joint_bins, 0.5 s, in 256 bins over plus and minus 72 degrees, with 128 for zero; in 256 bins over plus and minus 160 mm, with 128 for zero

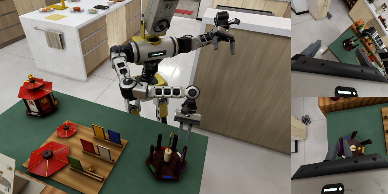R joints 85 9 -80 70 -134 99 90, 606 -87 267, 47 -34 -82, -59 -81 0, 23. L joints 108 105 -52 134 -64 79 39, 304 311 496, 74 -32 -59, -15 -94 32, 110. Torso joints 455. Base. Camera 1049 -472 953, -71 31 -63, 37 93 3

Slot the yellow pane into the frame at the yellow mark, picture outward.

127 167 135 183 138 123 108 60 128 128 128 128 128 128 128 255 128 128 128 128
